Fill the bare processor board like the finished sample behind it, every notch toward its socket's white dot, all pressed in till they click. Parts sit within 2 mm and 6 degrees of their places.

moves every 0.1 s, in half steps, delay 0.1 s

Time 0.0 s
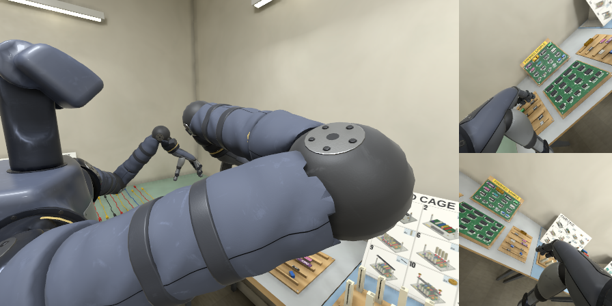C510 R502547375500600500586500551096t515488623i521606624m504606625r487607622l472604602e519510292 L450564475500600500414500449096t515512623i521394624m504394625r487393622l472396602e370570469

hold
R500498500 L500496500
R500490500e500490500 L500490500e500490500
R500478500e500478500 L500480500e498480500
R500470498e500470500 L500470498e498470500
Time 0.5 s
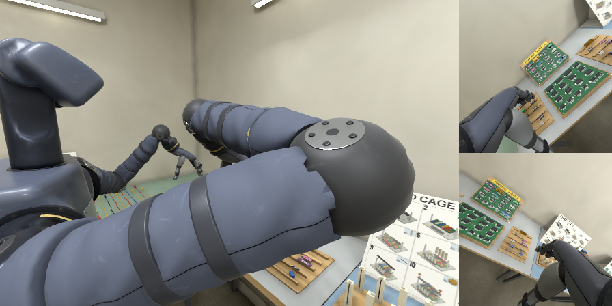C510 R502544375500600500586500551096t515488623i521606624m504606625r487607622l472604602e519508292 L450562476500600500414500449096t515512623i521394624m504394625r487393622l472396602e370568469

R500462498e500464500 L500462498e500464500
R500454500e500458500 L500454500e502458502
R500450500e498456500 L500450500e504454502
R500456500e500458500 L500454500e502458502
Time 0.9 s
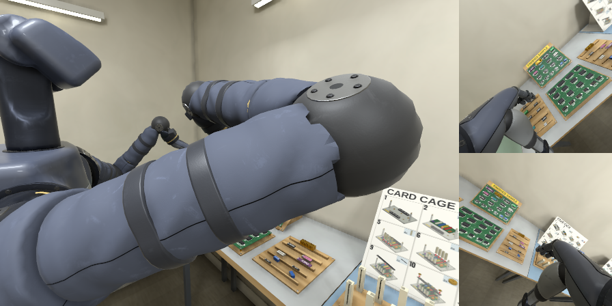C510 R502535375500600500586500551096t515488623i521606624m504606625r487607622l472604602e518499292 L450552476500600500414500449096t515512623i521394624m504394625r487393622l472396602e370558469

R500458500e500458500 L500458500e502458500
R500458500e500458500 L500460500e500460500
R500462500e500460500 L500462498e498462500
R498462500e500462500 L500462498e500462500
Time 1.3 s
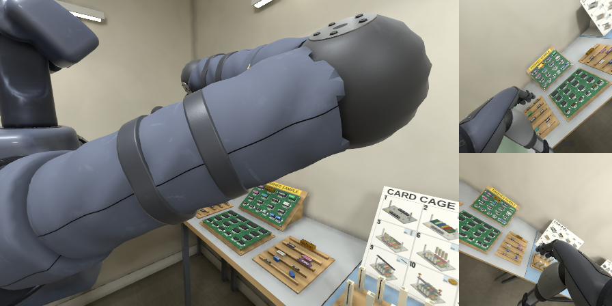C510 R502525375500600500586500551096t515488623i521606624m504606625r487607622l472604602e518490292 L450543475500600500414500449096t515512623i521394624m504394625r487393622l472396602e371549469

R498462500e500462500 L500462500e500462500
R500462500e500462500 L500462500e498462500
R500464498e500462500 L500464500e498462498
R500458498e500460500 L500458500e500460500
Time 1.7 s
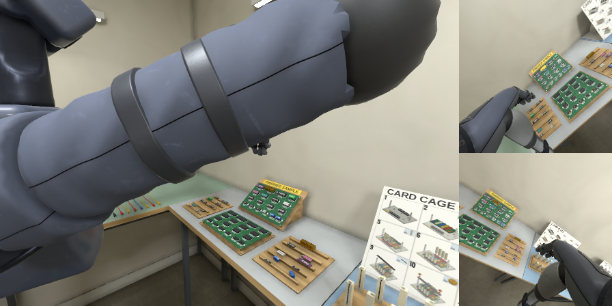C510 R501517375500600500586500551096t515488623i521606624m504606625r487607622l472604602e518481292 L450534476500600500414500449096t515512623i521394624m504394625r487393622l472396602e370540469

R500458500e500460500 L500458500e500460500
R500460500e500460500 L498460500e500460500
R500464500e500462500 L498462500e498462500
R500462500e500462500 L500462500e500462500
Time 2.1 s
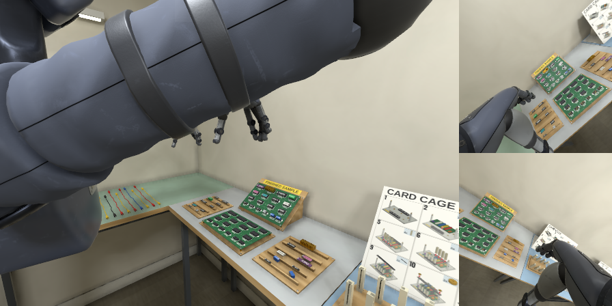C510 R501508375500600500586500551096t515488623i521606624m504606625r487607622l472604602e518472292 L450525476500600500414500449096t515512623i521394624m504394625r487393622l472396602e370531469

R500462500e500462500 L500462498e500462500
R500462500e500462500 L500464498e500462500
R500462498e500462500 L500462500e500464500
R500460498e500462500 L500460500e500462500
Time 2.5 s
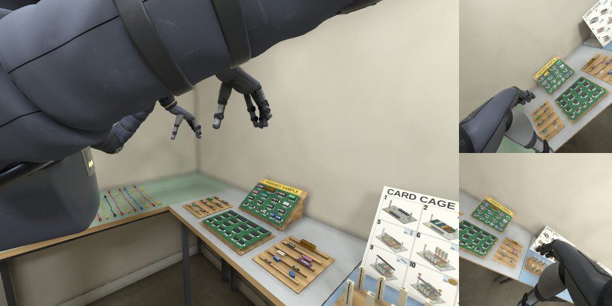C510 R502499375500600500586500551096t515488623i521606624m504606625r487607622l472604602e518463292 L450517475500600500414500449096t515512623i521394624m504394625r487393622l472396602e370523469

R500462500e500462500 L500462500e500462500
R500464500e500462500 L500464500e500464500
R500468500e502464500 L500468500e498466498
R500478500e502470500 L500476500e494470496
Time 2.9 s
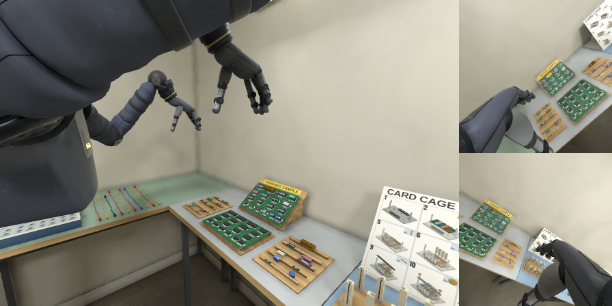C510 R502491375500600500586500551096t515488623i521606624m504606625r487607622l472604602e518455292 L450509476500600500414500449096t515512623i521394624m504394625r487393622l472396602e370515469

R500488500e502482500 L500486500e496482498
hold
hold
hold
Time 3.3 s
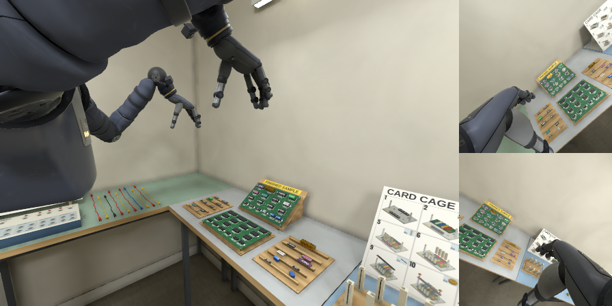C510 R502490375500600500586500551096t515488623i521606624m504606625r487607622l472604602e519453292 L450507476500600500414500449096t515512623i521394624m504394625r487393622l472396602e370513469

B501500503
B502500510
B504500520
B505500528
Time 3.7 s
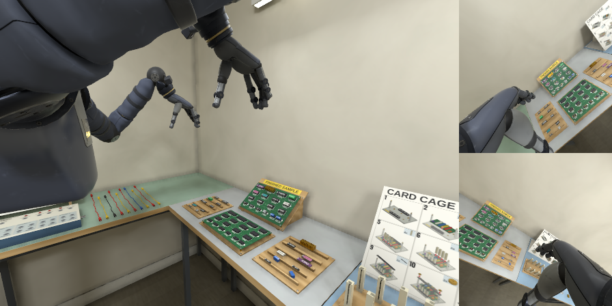C510 R501490378500600500585500553096t515488623i521606624m504606625r487607622l472604602e521453296 L446507477500600500415500447096t515512623i521394624m504394625r487393622l472396602e367513468

B507500536
L498500502 B509500543
R498500502 B510500550
L498500500 B511501557
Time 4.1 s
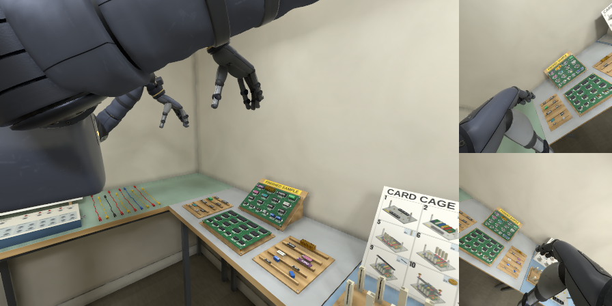C510 R498490394500600500577500564096t515488623i521606624m504606625r487607622l472604602e528453314 L430507484500600500423500436096t515512623i521394624m504394625r487393622l472396602e353513465

B513501563
R498498502 B514501567
B514501570
B515501575
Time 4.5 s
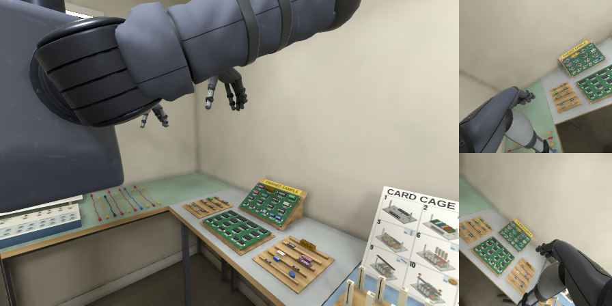C510 R488490417500600500562500578096t515488623i521606624m504606625r487607622l472604602e534453345 L404507491500600500438500422096t515512623i521394624m504394625r487393622l472396602e331513456

L498500500 B516501578
B516501579
B516501580
B516501580
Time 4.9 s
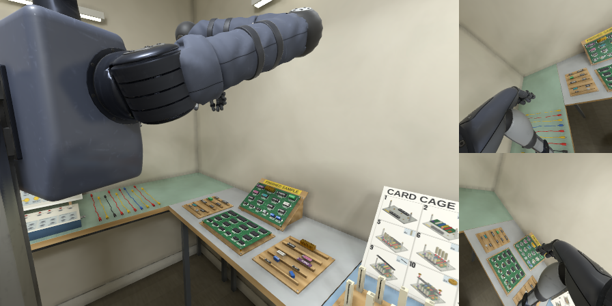C510 R471490440500600500541500591096t515488623i521606624m504606625r487607622l472604602e533453382 L371507492500600500458500409096t515512623i521394624m504394625r487393622l472396602e310513440

B516501579
B516501577
B515501574
B514501571
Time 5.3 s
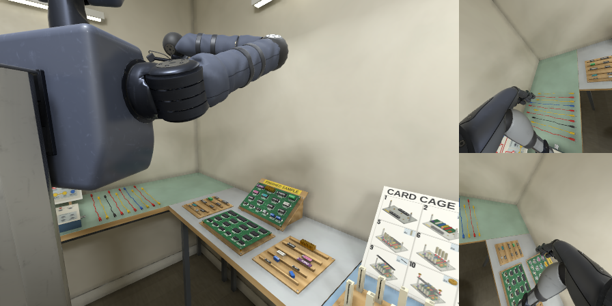C510 R450490459500600500519500598096t515488623i521606624m504606625r487607622l472604602e524453417 L340507485500600500481500402096t515512623i521394624m504394625r487393622l472396602e293513420

B513501566
B512501560
B511501554
B510501548
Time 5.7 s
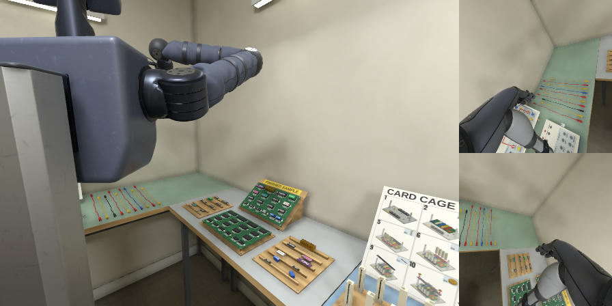C510 R429490469500600500499500600096t515488623i521606624m504606625r487607622l472604602e510453442 L317507474500600500501500400096t515512623i521394624m504394625r487393622l472396602e283513401

B509501540
L504498500 B507501532
B505501525
R504500498 B503501517
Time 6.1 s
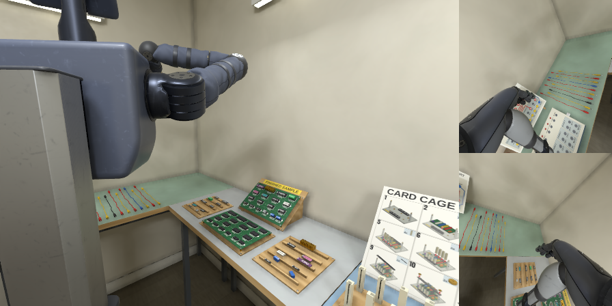C510 R417490474500600500489500599096t515488623i521606624m504606625r487607622l472604602e501453456 L305507467500600500511500401096t515512623i521394624m504394625r487393622l472396602e279513391

L502498500 B501501508
B501501499
B503501491
L502500500 B506500481
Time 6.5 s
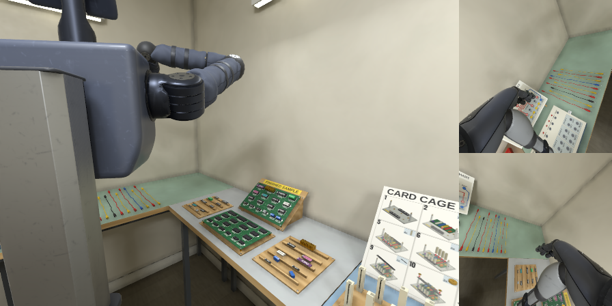C510 R417490474500600500488500599096t515488623i521606624m504606625r487607622l472604602e500453457 L305507467500600500512500401096t515512623i521394624m504394625r487393622l472396602e279513391

R502500504 B509500470
R504500504 L504502506 B512500461
B514500454
B516500446
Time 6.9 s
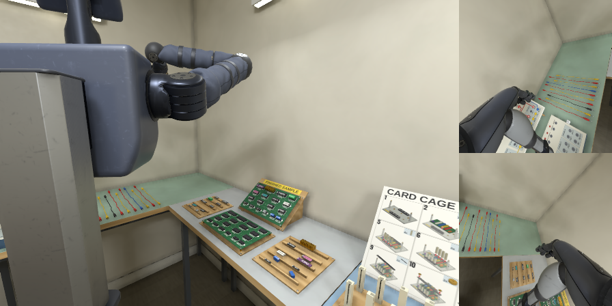C510 R429490478500600500499500600096t515488623i521606624m504606625r487607622l472604602e510453452 L316507483500600500501500400096t515512623i521394624m504394625r487393622l472396602e282513411

R504500500 L502498500 B518499439
L502498500 B521499432
B522499427
B523499422
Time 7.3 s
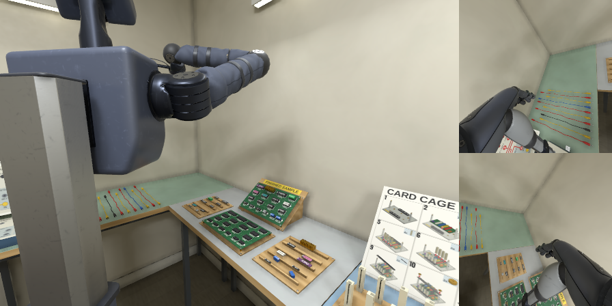C510 R450489482500600500518500598096t515488623i521606624m504606625r487607622l472604602e525453440 L341507509500600500482500402096t515512623i521394624m504394625r487393622l472396602e294513444

B524498418
B525498416
L504498498 B526498417
B526498418
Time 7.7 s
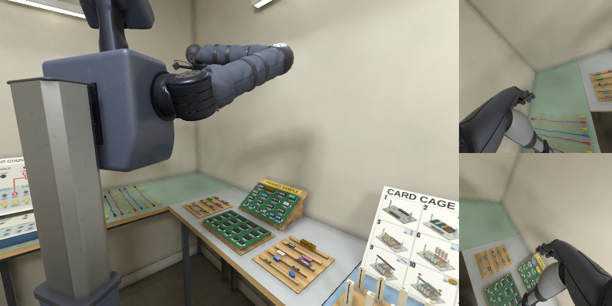C510 R478490480500600500542500591096t515488623i521606624m504606625r487607622l472604602e540453422 L378507533500600500458500409096t515512623i521394624m504394625r487393622l472396602e317513482

B525498418
R500500498 B523498421
B522498426
L498498496 B521498431
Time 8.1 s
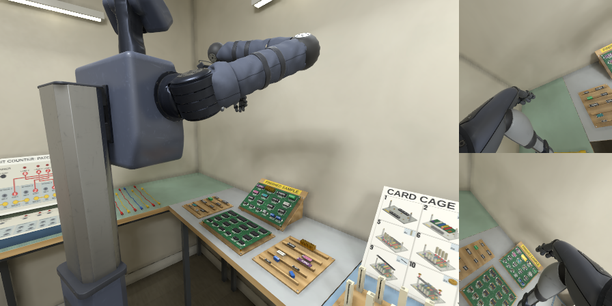C510 R504490472500600500562500578096t515488623i521606624m504606625r487607622l472604602e550453401 L419507547500600500438500422096t515512623i521394624m504394625r487393622l472396602e347513512

B520498437
B518498445
L498500500 B515499453
B512499461
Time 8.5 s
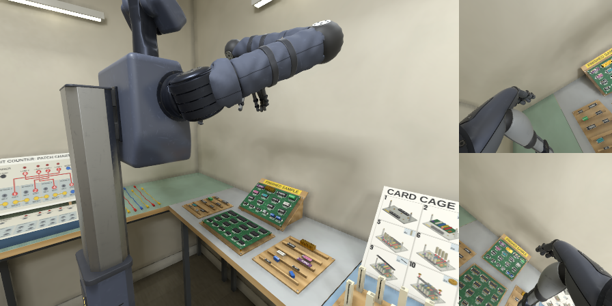C510 R521490463500600500575500566096t515488623i521606624m504606625r487607622l472604602e554453384 L451507551500600500425500434096t515512623i521394624m504394625r487393622l472396602e374513529

R496498500 L494498498 B510499469
B507499479
R496500500 B504499488
R496500502 L496500500
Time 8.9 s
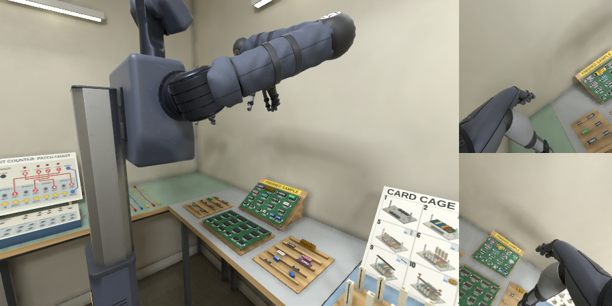C510 R528490458500600500579500561096t515488623i521606624m504606625r487607622l472604602e554453377 L464507551500600500421500439096t515512623i521394624m504394625r487393622l472396602e385513534

hold
L496500500
hold
hold
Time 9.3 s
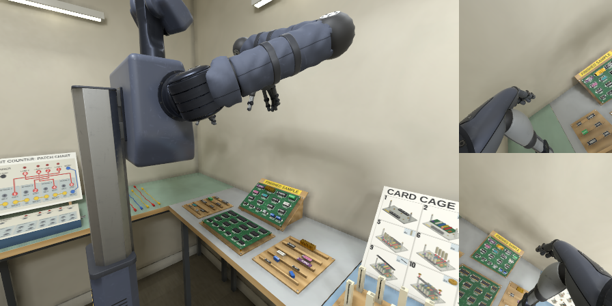C510 R527490458500600500579500561096t515488623i521606624m504606625r487607622l472604602e554453377 L463507551500600500421500439096t515512623i521394624m504394625r487393622l472396602e385513534

hold
hold
hold
B500500500
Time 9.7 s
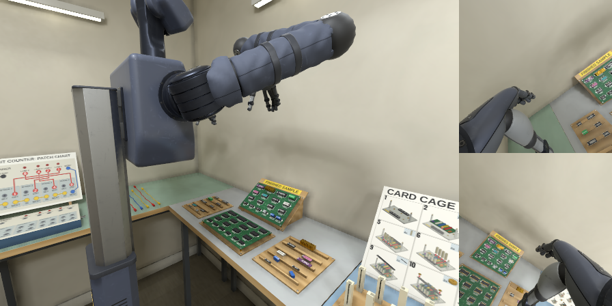C510 R527490458500600500579500561096t515488623i521606624m504606625r487607622l472604602e554453377 L463507551500600500421500439096t515512623i521394624m504394625r487393622l472396602e385513534

Lm500503500
Li498500500m500520498r500513502l500503502
Li496500500m500547483r501546492l502524507
Li495500500m502556459r502562468l506556494
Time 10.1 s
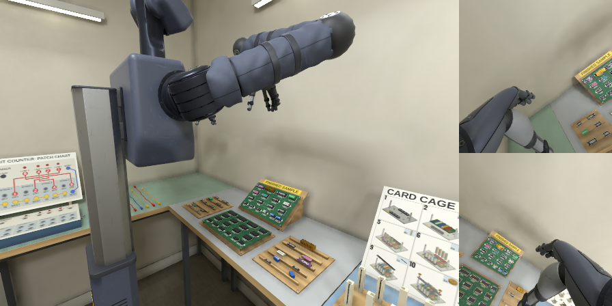C510 R527490458500600500579500561096t515488623i521606624m504606625r487607622l472604602e554453377 L463507551500600500421500439092t515512623i519394624m504416622r488410623l472402605e385513534

Lm502541454r502551450l507562465
Li498500500m502517466r501522456l505540454
Lr501505477l502511463
Ll500500487
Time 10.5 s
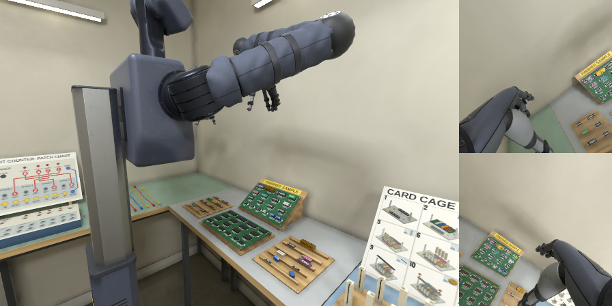C510 R527490458500600500579500561096t515488623i521606624m504606625r487607622l472604602e554453377 L463507551500600500421500439071t515512623i516395624m506456576r489460571l479462565e385513534

Lr501500498l501500497
Rm500497500 Lm500500499r500500498l500500498
Ri498500500m500480498r500487501l500497502 Lr500500498l501500498
Ri496500500m501453483r500460494l502476507 Lr500500498
Ri495500500m502444459r502439468l506444494 Lr500500498l500499499
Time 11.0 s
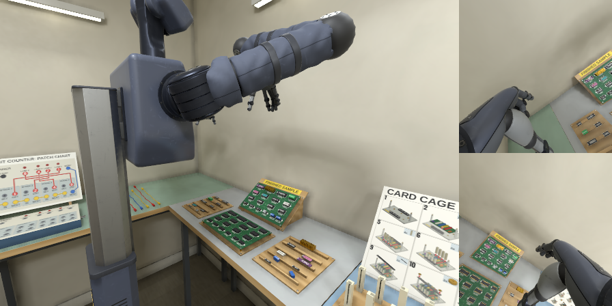C510 R527490458500600500579500561096t515488623i520606624m504594625r487599622l472603603e554453377 L463507551500600500421500439072t515512623i516395624m506457574r490460569l479462561e385513534

Rm502459454r503448451l507438465
Ri498500500m502483466r502474452l505460454 Lr500500498
Rr501494473l502489463
Rl500500487
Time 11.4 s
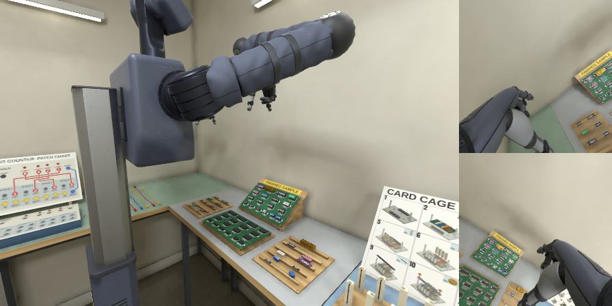C510 R527490458500600500579500561071t515488623i516604624m506544577r490540572l479537569e554453377 L463507551500600500421500439072t515512623i516395624m506457574r490460567l479461560e385513534

Rl501500497
Rr500500499l501500498
R502502502498498500500l501500498
R502506504496494502500
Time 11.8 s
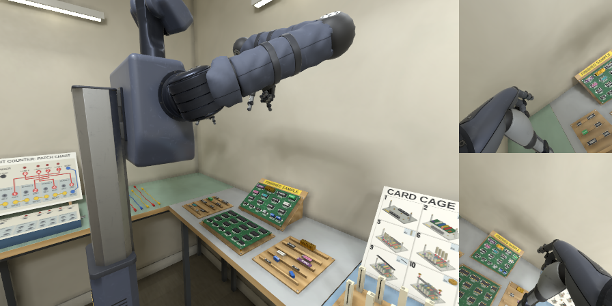C510 R527490458500600499579500561072t515488623i516605624m507543575r490540566l479538561e554453378 L463507551500600500421500439072t515512623i516395624m506457574r490460566l479461560e385513534

R504508506496488504500l500501499e508520502
R508510506494484506500e510528502
R512514509492482506500e512532505
R514518511492478508500e512536505
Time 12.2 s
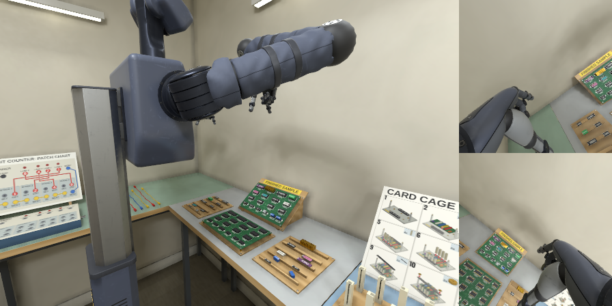C510 R529492460497600494572507570072t515488623i516605624m507543575r490540566l479539560e556458378 L463507551500600500421500439072t515512623i516395624m506457574r490460566l479461560e385513534

R515522513492474508500e512544507
R519526513490470508500e512548505
R524530511492468510500e512554501
R528534511493466512500e512564501
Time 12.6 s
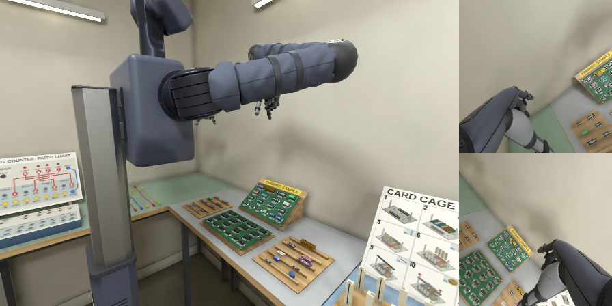C510 R533498462492599485554516583072t515488623i516605624m507543575r490540566l479539560e559469379 L463507551500600500421500439072t515512623i516395624m506457574r490460566l479461560e385513534

R532542511494462510500e510568500
R538548510496460510500e506568500
R542554506498460510500e506568494
R544562504500460510500e500574492
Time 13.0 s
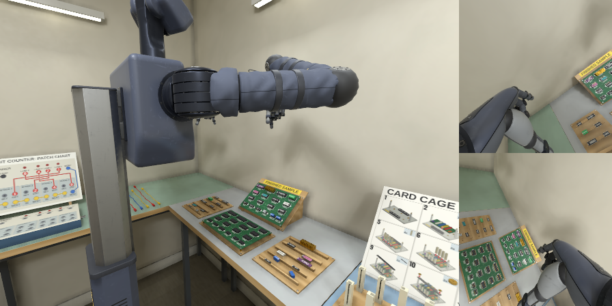C510 R541508464489597479525523594072t515488623i516605624m507543575r490540566l479539560e561484379 L463507551500600500421500439072t515512623i516395624m506457574r490460566l479461560e385513534

R548570500504460508500e497580488
R550578496506460508500e493578486
R550586490506462506500e489576481
R551592484510464504500e485574479
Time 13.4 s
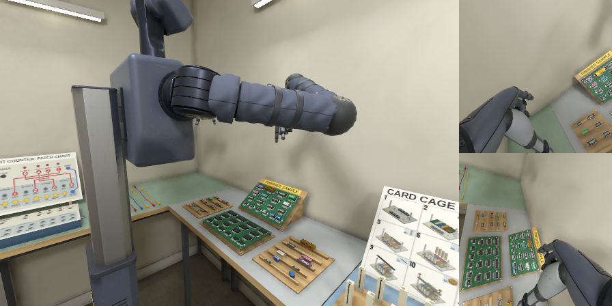C510 R552526464489597479494521598072t515488623i516605624m507543575r490540566l479539560e559502376 L463507551500600500421500439072t515512623i516395624m506457574r490460566l479461560e385513534

R549598478510466504500e481572475
R547602472512468503500e479568473
R544606466512468501500e475566471
R538610460512472501500e473562471
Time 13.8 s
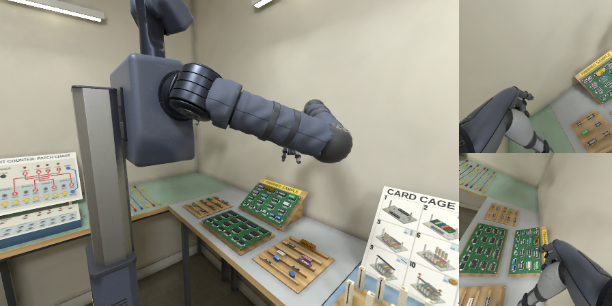C510 R562549458491598484469512594072t515488623i516605624m507543575r490540566l479539560e554517370 L463507551500600500421500439072t515512623i516395624m506457574r490460566l479461560e385513534

R534610455512474499500e471556469
R528606451512476497500e471552471
R522602449510478496500e469546471
R516598447510482496500e471540471
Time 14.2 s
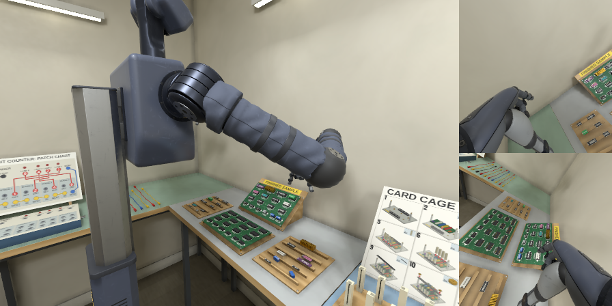C510 R569573447494599492453504588072t515488623i516605624m507543575r490540566l479539560e548529364 L463507551500600500421500439072t515512623i516395624m506457574r490460566l479461560e385513534

R512590447508484496500e471536471
R508582446506486494500e473532475
R504574450506486494500e475526477
R502564454506488496500e479520479
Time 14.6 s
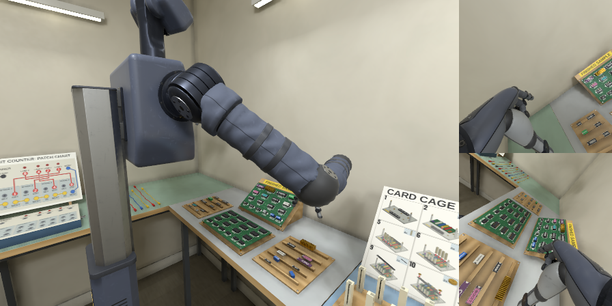C510 R571592436498600497443501582072t515488623i516605624m507543575r490540566l479539560e542536358 L463507551500600500421500439072t515512623i516395624m506457574r490460566l479461560e385513534

R502552460504492496500e483516483
R499540468502494496500
R499528478502494498500
R499518486
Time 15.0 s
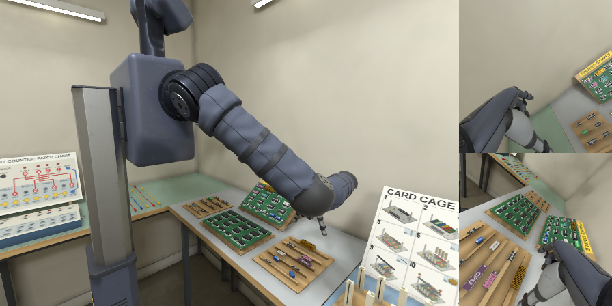C510 R571601429500600500439500579072t515488623i516605624m507543575r490540566l479539560e538539354 L463507551500600500421500439072t515512623i516395624m506457574r490460566l479461560e385513534

R498508494
hold
hold
Rt500505501i499496501 L502506498t500495501i499504501e492498500
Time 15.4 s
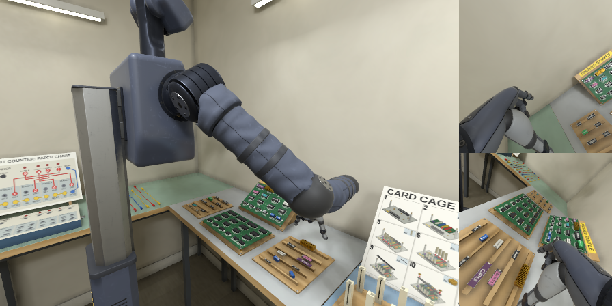C510 R571602428500600500438500579072t515488623i516605624m507543575r490540566l479539560e538539354 L463507551500600500421500439072t515512623i516395624m506457574r490460566l479461560e385513534

Rt500512501i499489501 L504518496t500488501i499511501e482492497
Ri500489501 L510542494i500511501e474500491
Rt500511499i500487496 L516566491t500489499i500513496
Rt500511494i500487489 L523586487t500489494i500513489
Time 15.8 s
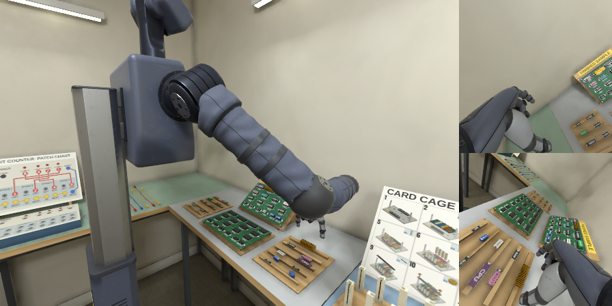C510 R571602428500600500438500579053t515500624i515592625m507543575r490540566l479539560e538539354 L466516550500600500421500439053t515500624i515408625m506457574r490460566l479461560e381514532

Rt500513486i500487484 L527598485t500487486i500513484
Rt501511492i500496498m500500499l500500499 L527602485t501489492i500504498e497554470
Rt500506497i501497500m500500497r500501498l500500498 L527602483t500494497i501503500m500500498r500499498l500500498e506564466
Rt500502495i501499496m499500500r500501500l500500499 L527602483t500498495i501501496m500500501r500499500l501500500e506560464
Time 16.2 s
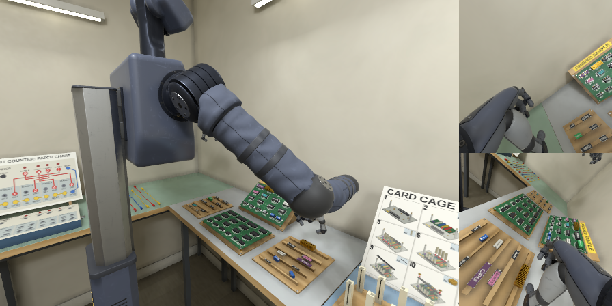C510 R571602428500600500438500579034t516514615i515582617m507544574r490540566l479539559e538539354 L472539546500600500421500439034t516486615i515418617m506457574r490460566l479461559e380526526

Rt499502495i500498496m499500500 L527602485t499498495i500502496m501500500
Rt500504495i500497498m500500499r500500499l500500499 L527600485502508500500t500496495i500503498m500500498r500500499l500500499
Rt499498500i499501500m500500501r500499500l500500501 L529602485500522500500t499502500i499499500m500499500r500500501l500500501
Rt500500501i500498498m501500500r500500499l501500500 L529602485500552500500t500500501i500502498m499500500r500500499l500500499
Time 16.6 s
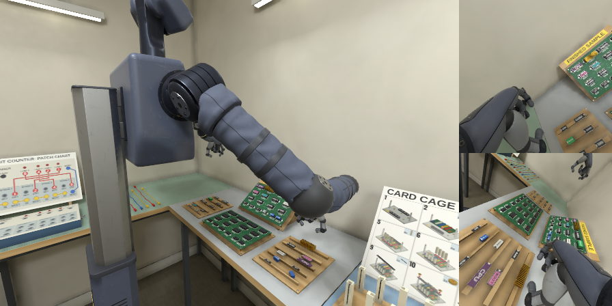C510 R571602428500600500438500579029t515517610i516578612m506543573r490540565l478539558e538539354 L478561543499600500416499446029t515483610i516422612m506456572r490460565l479461559e381535519

Rt500498499i500502497m500500501r500500501l501500501 L525600485500580498500t500502499i500498497m500500502r500500501l500500501
Rt500501500i500499500 L518592491500588498500t500499500i500501500m500501500
Rt500499499i500502500 L514582495500586498500t500501499i500498500m500500501e527502513
Rt500499498i500501499 L510576496500586498500t500501498i500499499e546514510
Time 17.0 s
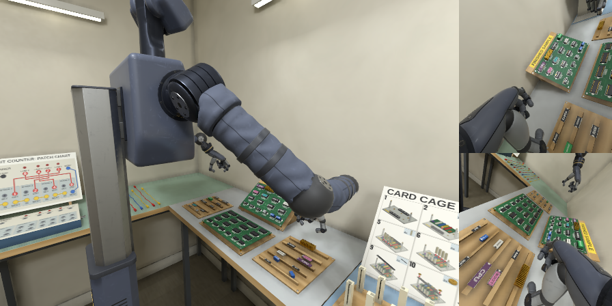C510 R571602428500600500438500579031t515515610i515578611m506543574r490540566l479539559e538539354 L482583540499600500400499506030t515485610i515422611m506457574r490460566l479461560e383535521

Rt500499498 L506574498500588498500t500501498e562518507
L504572500500588498500
L502560500500580498500
L500546500500568498500
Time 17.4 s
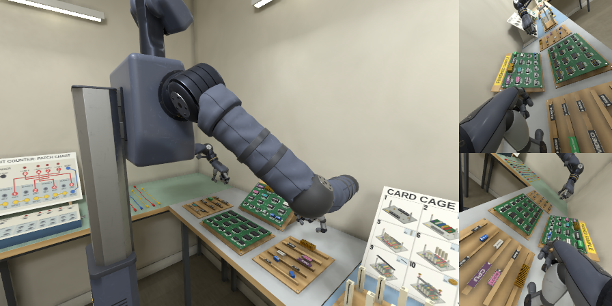C510 R571602428500600500438500579032t515515608i516579609m506543574r490540566l479539559e538539354 L483598540500600500424500565032t515485608i516420609m506456575r490460566l479461560e399539522

L500526500500542500500
L500508500502518500500
hold
hold
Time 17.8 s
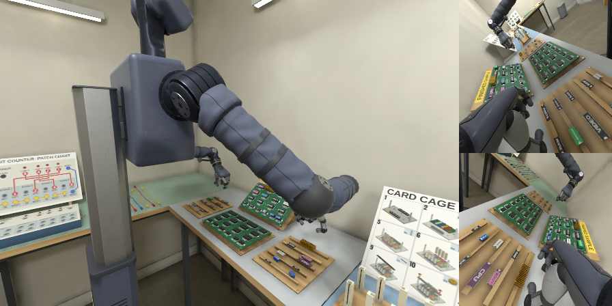C510 R571602428500600500438500579032t515514608i516580609m506543574r490540566l479539559e538539354 L483602540500600500439500579032t515486608i516420609m506456575r490460566l479461560e405539523

hold
hold
R492508502t501503499i501496499 L496504496t501497499i501504499
R478516503t500501500i500498500 L491510484t500499500i500502500
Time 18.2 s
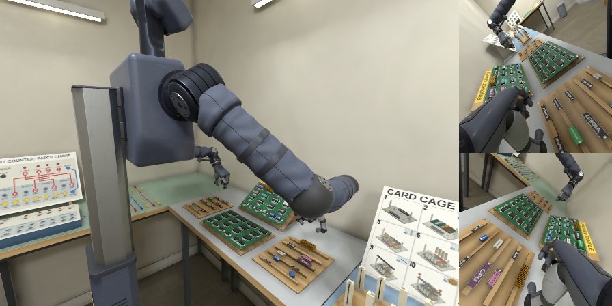C510 R571603428500600500438500579031t515515608i516579609m506543574r490540566l479539559e538539354 L483602540500600500438500579031t515485608i516421609m506456575r490460566l479461560e405539523

R454534508t500504499i500496499m500500499r500500499l500500499 L478520461t500496499i500504499m500500498r500500499l500500499
R435546513t501503499m500500501r500500501l500500501 L467532440500498500500t501497499m500500499r499500500l501500500
R439544511t500501500i500499500m500500499r500500499l500501500 L459540430t500499500i500501500
R458534506t501502499i500499499m500500501r500500501l500500501 L459540428t501498499i500501499m500500501r500500501
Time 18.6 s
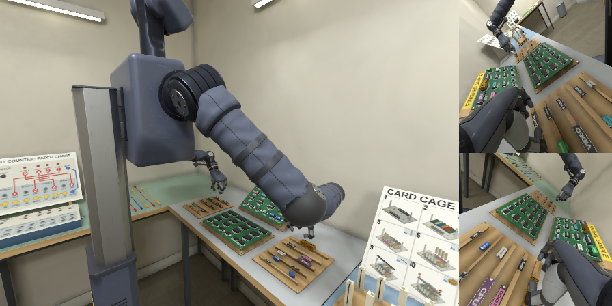C510 R559611430500600500438500579026t516518607i516575608m506543574r490540566l479539560e533544352 L477609528500600500438500578026t516482607i516425608m506456573r490460566l479461559e395542518

R478520503i500497499m500500499r500500499 L470532445i500503499r501500500
R494510502t501504498i501495498m500500498r500500498l500500498 L481522467t501496498i501505498m500500498r500500498l500500498
Rt500506498i501493498m500500497r500500497l501500497 L493512486t500494498i501507498m500500497r500500497l500500497
Rt500499500i500501500m500500501r500500501l501500500 L498506496t500501500i500499500m500500501r500500501l500500501
